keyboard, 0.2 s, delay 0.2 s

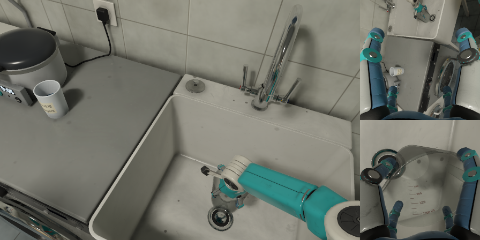R 183 764 368, 10 96 27, 92 -19 35, 112, tips 0 -55 125, 73 0 121, 0 70 122, -54 0 124. L -365 244 58, 61 67 44, 48 13 -87, 126, tips 0 73 123, 73 0 123, 0 -73 123, -73 0 123. Camera 899, 2 76 65, 100 -3 0

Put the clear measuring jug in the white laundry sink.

R> f3 x15 index 0 0 -1 middle 0 0 -1 ring 1 0 -1
